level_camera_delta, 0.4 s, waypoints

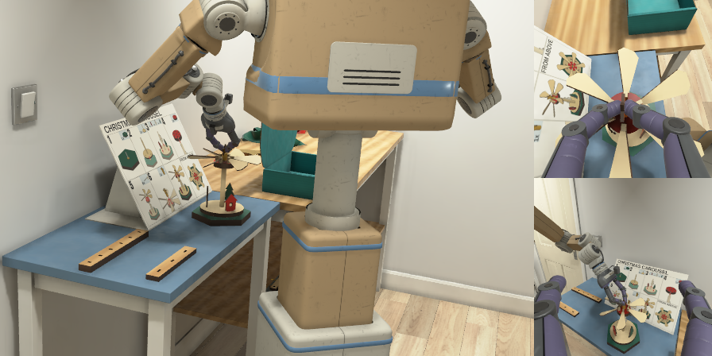R 175 215 2005, -98 7 -19, -18 2 98, 126, tips 0 -74 146, 0 74 147. L -84 463 1962, 17 76 63, 94 6 -33, 0, tips 0 7 145, 0 -6 146. Base. Camera 1467, 2 27 96, 100 -7 0

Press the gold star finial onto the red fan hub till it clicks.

R500500500500500500500 L500512499t500470480i500545461 B500500500
